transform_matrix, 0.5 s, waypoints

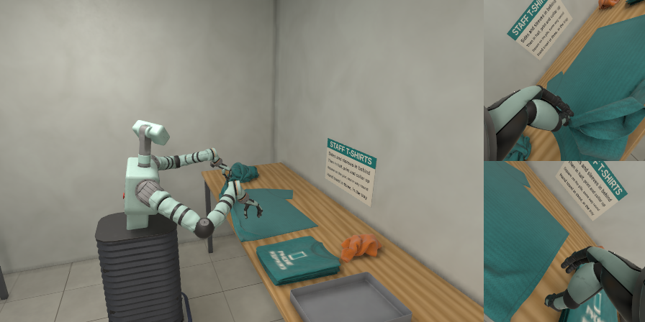R 573 -229 147, 0 0 -100, 100 1 0, 52, tips 12 7 104, 18 72 105, 3 72 105. L 560 274 174, 0 0 -100, -99 13 0, 0, tips 12 -45 100, 19 -46 105, 4 -40 103. Base. Camera 84 -1703 960, 27 91 -31, 96 -29 -1
right matrix: -0.015 1.000 -0.001 0.573 1.000 0.015 0.002 -0.229 0.002 -0.001 -1.000 0.147; gripper: 0.052; thumb: 0.012 0.007 0.104; index: 0.018 0.072 0.105; middle: 0.003 0.072 0.105
left matrix: -0.127 -0.992 0.000 0.560 -0.992 0.127 -0.004 0.274 0.004 0.000 -1.000 0.174; gripper: 0.000; thumb: 0.012 -0.045 0.100; index: 0.019 -0.046 0.105; middle: 0.004 -0.040 0.103
base: 0.000 0.000 0.000

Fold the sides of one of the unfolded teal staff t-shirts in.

right matrix: -0.014 0.998 0.061 0.547 1.000 0.015 0.000 -0.227 -0.001 0.061 -0.998 0.106; gripper: 0.044; thumb: 0.013 0.014 0.104; index: 0.018 0.068 0.105; middle: 0.003 0.070 0.105
left matrix: -0.127 -0.992 0.000 0.560 -0.992 0.127 -0.004 0.274 0.004 -0.001 -1.000 0.174; thumb: 0.017 -0.066 0.085; index: 0.016 -0.024 0.093; middle: 0.004 -0.034 0.099
